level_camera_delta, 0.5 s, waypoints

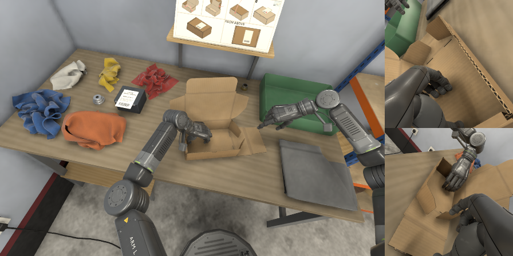R 373 611 424, -16 98 7, -98 -16 -7, 50, tips 15 4 123, 16 95 126, 6 43 74, -10 40 66, -21 39 60. L 71 715 404, -3 99 12, -99 -1 -13, 57, tips 15 -11 125, 21 -82 125, 4 -83 125, -12 -83 121, -28 -85 109. Base. Camera 734, 5 83 55, 100 -6 0

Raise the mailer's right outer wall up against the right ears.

R518530504504495498479t501515484i500482489m500500499r500500500l500500500 L499508500500499502503t500500500i499493500m500500500r500500500l500500500 B501500500
